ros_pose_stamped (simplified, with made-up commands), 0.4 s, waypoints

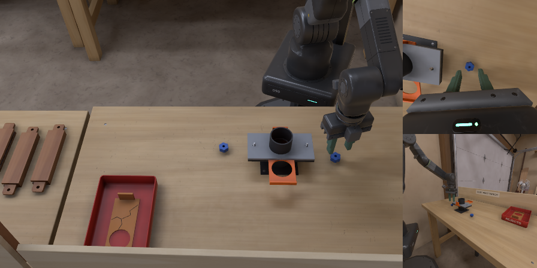R 473 194 65, -1 0 -100, -63 78 0, 39. Base. Camera 1215 213 972, -55 -31 -78, -43 90 -6
pose: {position: {x: 0.4730, y: 0.1937, z: 0.0647}, orientation: {x: 0.335, y: -0.942, z: 0.000, w: 0.003}}
gripper: {position: 0.0387}
base: {forward: 0.0000, left: 0.0000, turn_left: 0.000}

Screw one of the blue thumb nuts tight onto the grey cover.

pose: {position: {x: 0.4719, y: 0.1922, z: 0.0168}, orientation: {x: 0.341, y: -0.940, z: 0.000, w: 0.001}}
base: {forward: 0.0000, left: 0.0001, turn_left: 0.000}
